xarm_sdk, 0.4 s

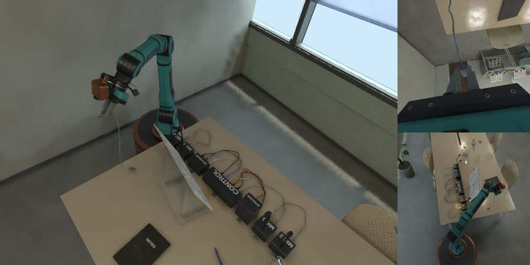R 724 -235 1223, 47 -48 -74, 72 70 0, 15. Base. Camera 1540 55 1929, -70 10 -71, 7 100 7
arm.set_servo_cartesian([724.1, -235.3, 1222.8, 179.9, 42.1, 134.3])
arm.set_gripper_position(113)
base.move(0.0, 0.0, 0.0)

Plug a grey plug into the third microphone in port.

arm.set_servo_cartesian([717.9, -232.5, 1227.9, 180.0, 42.0, 135.6])
arm.set_gripper_position(1)
